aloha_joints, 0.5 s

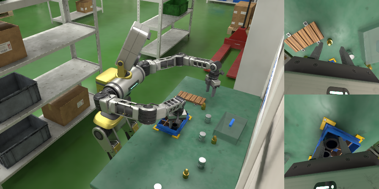R joints 100 8 -107 93 -75 69 -49, 382 49 56, -9 10 -99, -77 -63 0, 45. L joints 90 60 -78 79 88 -101 -112, 489 399 142, 0 0 -100, 76 -65 0, 55. Torso joints 388. Base. Camera 758 -1018 1059, -41 71 -57, 86 51 1
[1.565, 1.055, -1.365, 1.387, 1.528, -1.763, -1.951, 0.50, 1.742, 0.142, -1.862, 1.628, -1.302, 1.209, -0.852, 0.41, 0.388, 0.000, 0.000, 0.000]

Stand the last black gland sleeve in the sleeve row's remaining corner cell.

[1.565, 1.055, -1.365, 1.387, 1.528, -1.763, -1.951, 0.50, 1.741, 0.143, -1.862, 1.628, -1.303, 1.207, -0.852, 0.54, 0.389, 0.000, 0.000, 0.000]
